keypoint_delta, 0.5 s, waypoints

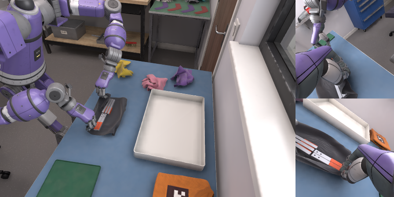R -256 718 560, -3 100 4, 97 4 -24, 0, tips 15 48 121, 22 55 126, 4 54 124, -12 49 122. L -224 703 757, -5 100 -2, 40 3 92, 0, tips 18 -49 120, 22 -59 126, 3 -51 123, -12 -55 119. Base. Camera 762, 2 69 72, 100 -3 0

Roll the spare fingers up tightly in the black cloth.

R519501495482496504481499504t505527484i497478489m501490496r500500500 L519497497500500500500500500t502476486i497525488m502506496r500500500 B500500500
